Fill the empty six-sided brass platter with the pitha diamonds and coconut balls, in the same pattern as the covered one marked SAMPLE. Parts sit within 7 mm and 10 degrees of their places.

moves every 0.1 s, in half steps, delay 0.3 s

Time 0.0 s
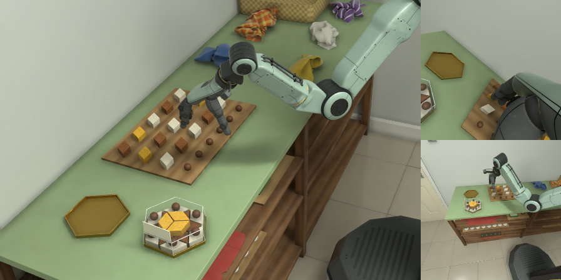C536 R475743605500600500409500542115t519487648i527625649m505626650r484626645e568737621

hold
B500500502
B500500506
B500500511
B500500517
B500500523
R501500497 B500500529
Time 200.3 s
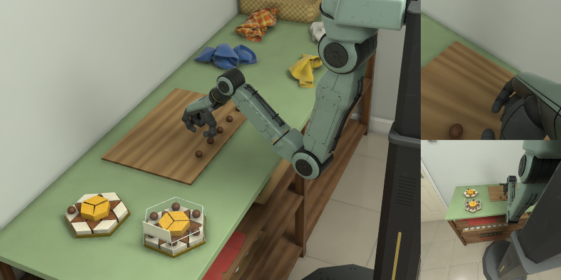C536 R469787660497600498422499563018t522530628i523583631m508553590r487549579e552774598

hold
hold
hold
hold
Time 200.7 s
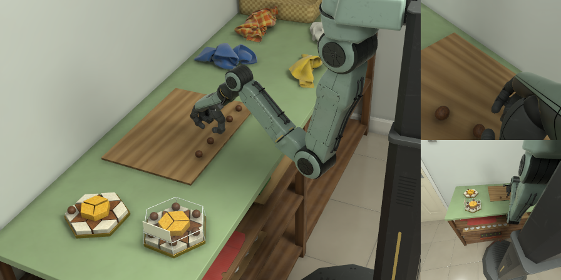C536 R474788665500600500420500560018t522530628i523583631m508553590r487549579e554775599

hold
R499500498
hold
R499500498500498500500
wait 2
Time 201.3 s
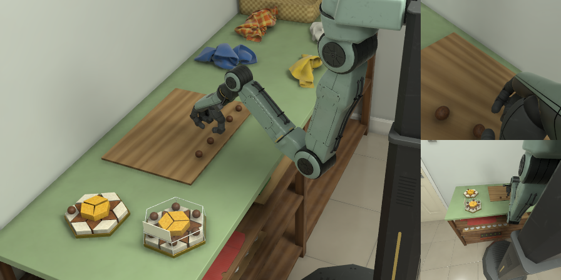C536 R474788665500600500420500560018t522530628i523583631m508553590r487549579e554775599

R501520506
R503542510
R504552507
R501550502
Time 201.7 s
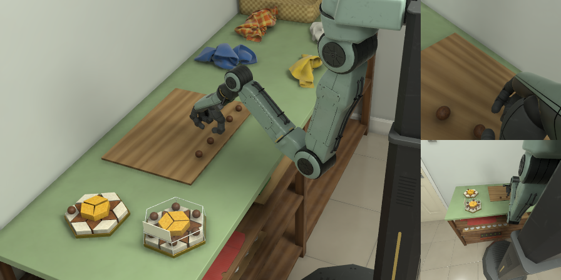C536 R474788665500600500420500560018t522530628i523583631m508553590r487549579e554775599

R500538500
R500522500
R500508500
hold
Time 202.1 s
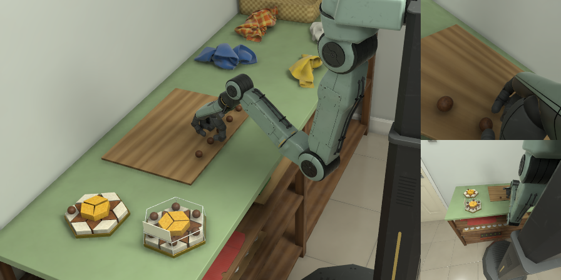C536 R475797666500600500420500560018t522530628i523583631m508553590r487549579e557775596

R500500500
hold
Rt500501500i500498500
Rt500505500i501495500
hold
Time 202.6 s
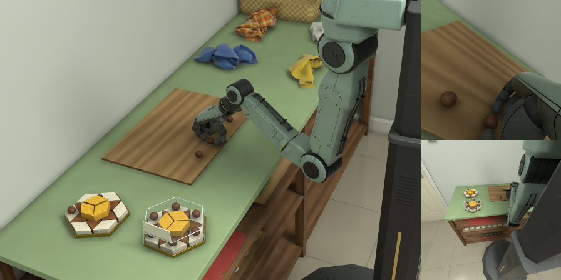C536 R475801666500600500420500560018t522530628i523583631m508553590r487549579e558776595

Ri500495500
Ri500495500
Ri500495500
Rt500498500i500499499m500500499
Rt500501499i500499498m500500496r500500497
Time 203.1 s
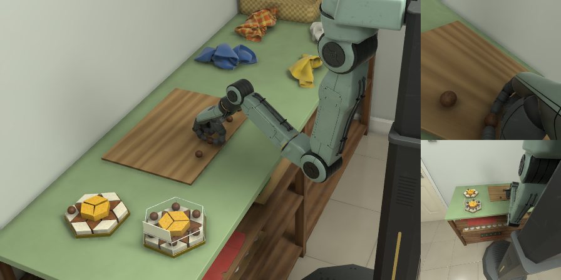C536 R475801666500600500420500560011t523535628i524578631m508553590r487549579e558776595

Rr500500496
R500492500t500503499i500497499m500500496
R500484500m500500496r500500497
R500472500m500500496r500500497
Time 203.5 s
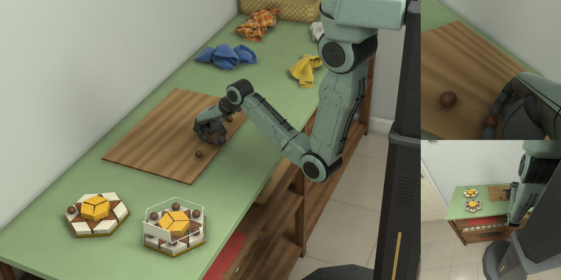C536 R475801666500600500420500560011t522534628i524575630m508553588r487549579e558776595

R498462496m500500496r500501497
R485454485
R470452471r500501498
R450458450499498498500
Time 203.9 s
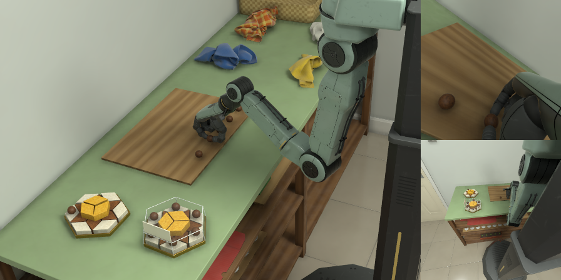C536 R475798666500600500420500560009t522535628i524575630m508553583r487549574e557775596

R434468436
R427482428500498500500
R424492423500496500500
R424498423
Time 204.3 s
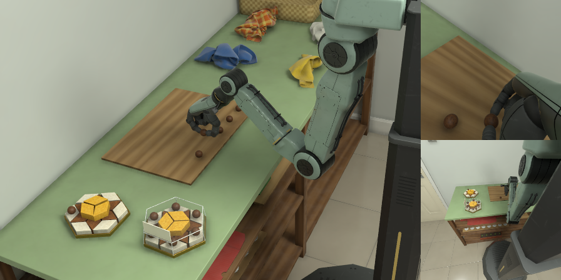C536 R468788659500600500420500559009t522536628i524575630m508553580r487550571e552774598

R425498424498498501500
R424500423498496501500
R424500423
R424500423
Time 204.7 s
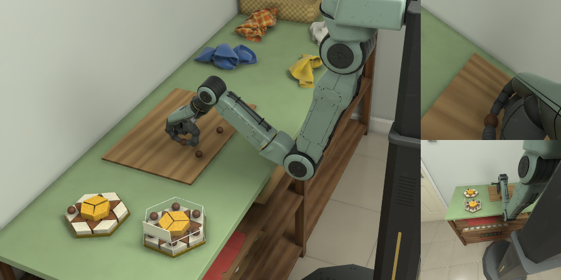C536 R451785643501600501418500558009t522536628i524575630m508553580r487550571e544773596

R424498423499496503500
R425498424
R425500424
R425500424500496500500
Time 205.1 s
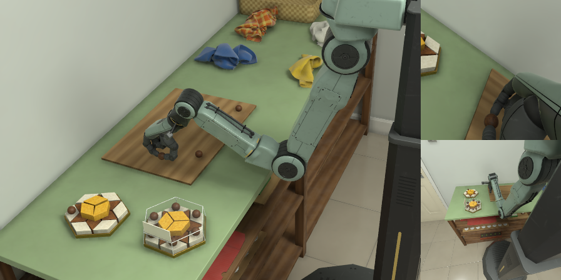C536 R434785625501600500418501557009t522536628i524575630m508553580r487550571e534770593

R424500423
R424500423499498503500
R425498424499498503500
R425498424499496503500
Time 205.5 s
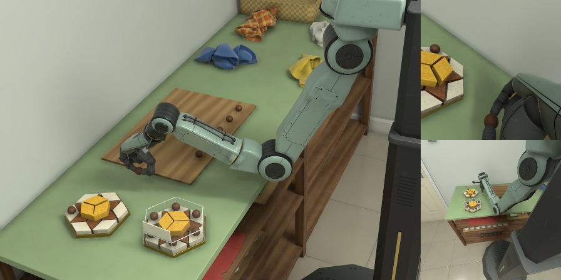C536 R418785608501600500416501554009t522536628i524575630m508553580r487550571e522765588

R425500424
R425502424
R426502426498496501500
R433506434
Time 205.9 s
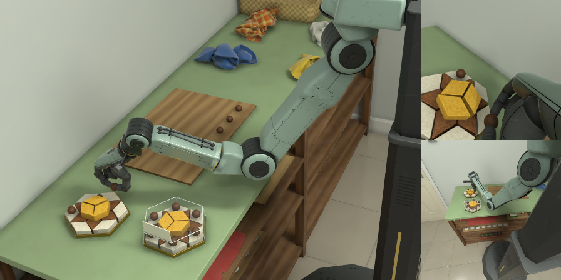C536 R400785591501600500415501553009t522536628i524575630m508553580r487550571e509757581

R443510445499498503500
R458510459
R473508476501498502500
R487506489
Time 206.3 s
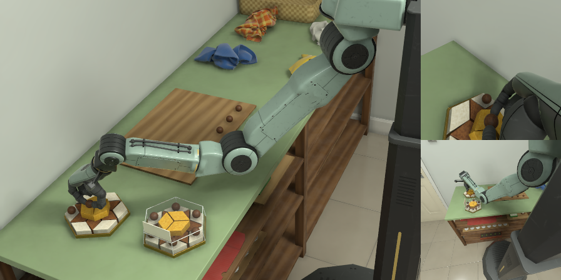C536 R384786574501600500414501551009t522536628i524575630m508553580r487550571e496745574

hold
hold
R501500502499500503500
hold
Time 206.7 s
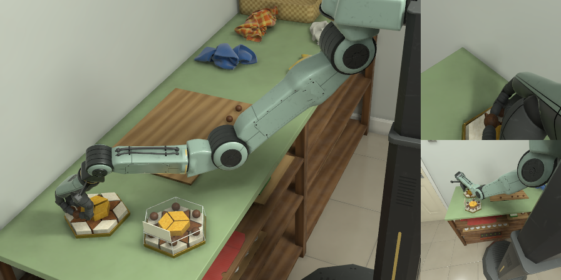C536 R378788568501600500413501550009t522536628i524575630m508553580r487550571e490737570

hold
R501516502
R503534501
R503536501
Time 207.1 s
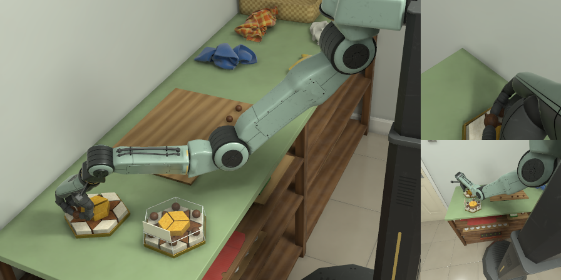C536 R378789568500600500413500550009t522536628i524575630m508553580r487550571e491738570

R500528500500498500500
R500518500
R500512500
hold
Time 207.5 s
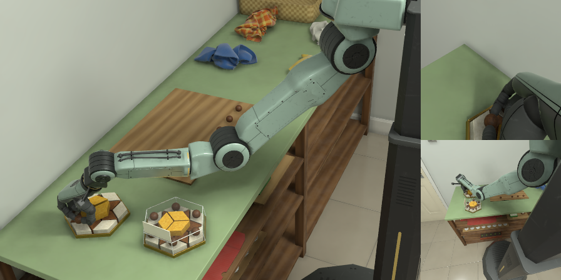C536 R378794568500600500413500550009t522536628i524575630m508553580r487550571e491739570

hold
hold
Ri500499500
Rt499500500i500499500
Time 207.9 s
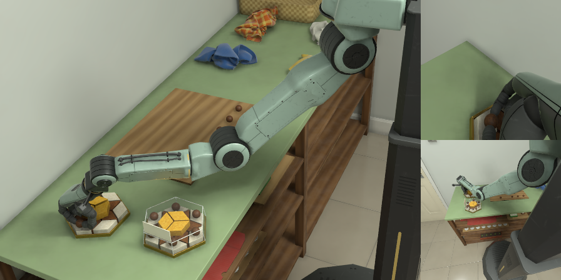C536 R378797568500600500413500549009t522536628i524575630m508553580r487550571e491739571

Rt500499500i500501500
hold
Rt500498500i500501500
R502500499t500498500i500501500
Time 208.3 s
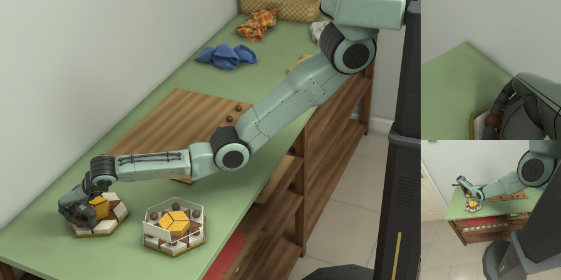C536 R378797568500600500413500549010t522535628i523576631m508553580r487550571e491739571

Rt500495500i499505499m500500501
Ri499505499m500500505r500499504
Rt500498500m500500507r500499506
Ri500502500m500500506r500499506
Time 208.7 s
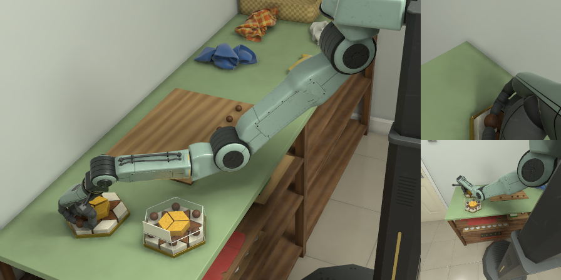C536 R378797568500600500413500549013t522533628i523578631m508553580r487550571e492739571

R500496500m500500504r500499504
R498490501r500500503
R498478501
R501468502m500500501
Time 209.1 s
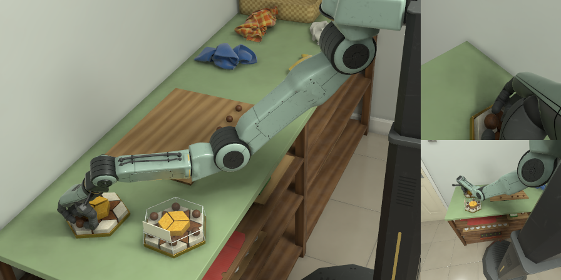C536 R378797568500600500413500549019t522530628i523582630m508552587r487549577e492739570

R512464509
R527468524
R545476542
R559482555499498498500
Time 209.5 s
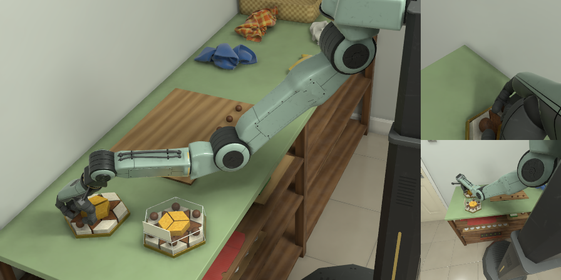C536 R378792568500600500413500549019t522530628i523583630m508552589r487549580e492739571

R567490561
R572496566
R574500569502498499500
R574502569
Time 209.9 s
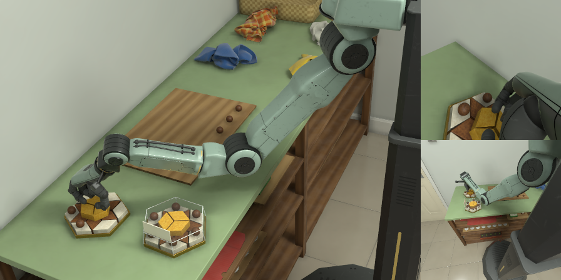C536 R387787576499600500413500549019t522530628i523583630m508552590r487549580e499748575

R576502568501498497500
R575502567
R573502568499498498500
R574502569
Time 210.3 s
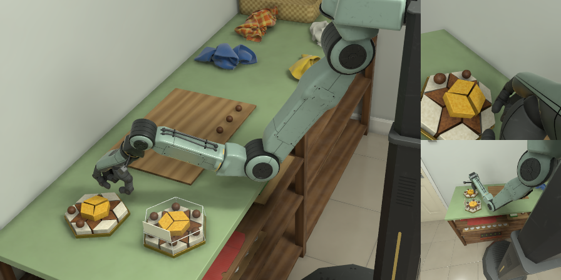C536 R405786593499600500412499548019t522530628i523583630m508552590r487549580e513760582

R573500572501498497500
R572500570501498497500
R573502568499498498500
R575502567499498498500
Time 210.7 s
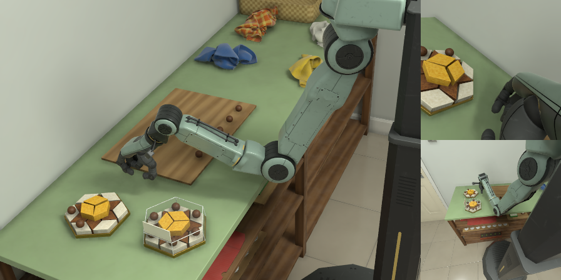C536 R422786608499600500411499546019t522530628i523583630m508552590r487549580e526767588

R573502568501498497500
R573502568
R573502568500498500500
R573502568500498500500
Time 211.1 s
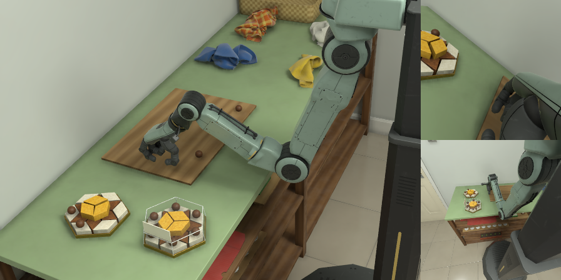C536 R438786623499600500411500545019t522530628i523583630m508552590r487549580e538771592

R569502565
R561504558501498497500
R550506546
R535506531
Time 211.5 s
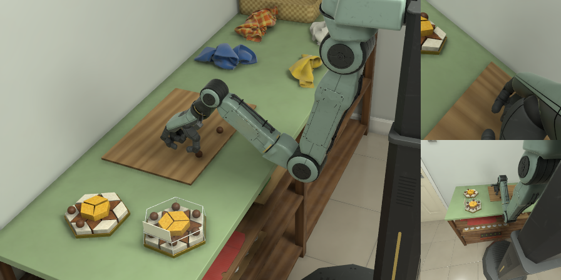C536 R454786638499600500410499543019t522530628i523583630m508552590r487549580e548774595

R521506518
R509502509
hold
R498500501
